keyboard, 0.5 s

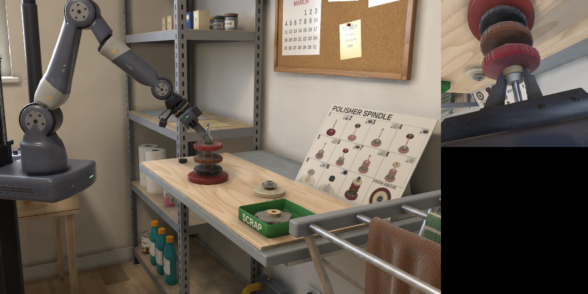R -43 282 1486, 65 76 5, -7 0 100, 32. Base. Camera 1277, 0 21 98, 100 0 0

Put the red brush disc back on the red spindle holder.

> f4 z13
